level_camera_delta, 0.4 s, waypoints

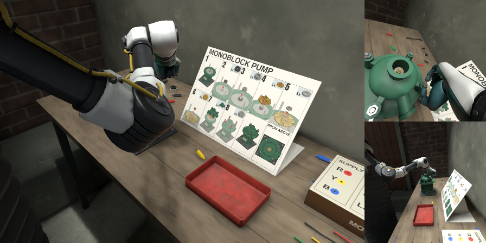R -74 399 794, -9 100 0, 8 1 100, 10, tips 18 29 107, 18 65 108, 7 43 71, -10 40 61, -21 39 56. Base. Camera 592, -1 57 82, 100 1 0

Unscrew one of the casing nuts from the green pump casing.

R499501498491599500493t500505500i501495500m499501503r500500505l501499504 B500500500
